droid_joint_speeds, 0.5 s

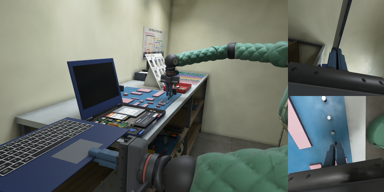R joints 92 58 -100 109 -92 81 -40, 736 -319 41, 0 0 -100, -100 -1 0, 6. L joints 61 97 -94 122 -57 -40 50, 654 613 89, 100 0 0, 0 0 100, 3. Torso joints 600. Base. Camera 392 999 343, 35 -91 -23, -93 -37 6

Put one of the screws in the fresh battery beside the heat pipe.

[0.01, 0.00, 0.01, 0.00, 0.01, 0.01, 0.00, 1.00, 0.00, 0.00, 0.00, 0.00, 0.00, 0.00, 0.00, 1.00, 0.000, 0.000, 0.000, 0.000]
